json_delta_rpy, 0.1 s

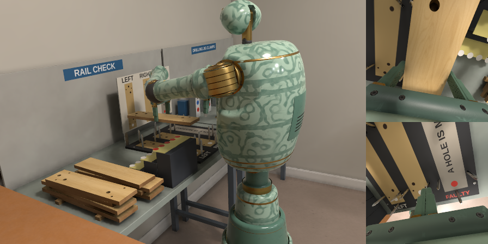R 395 -306 159, 3 18 -98, -17 -97 -18, 0. L 506 -49 190, 0 1 -100, 0 100 1, 91. Base. Camera -408 1201 623, 51 -81 -29, -85 -52 -6

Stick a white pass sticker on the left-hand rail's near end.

{"left": {"grip": 0.73}, "base": {"forward": -0.6, "left": -4.5, "turn_left": -0.5}}
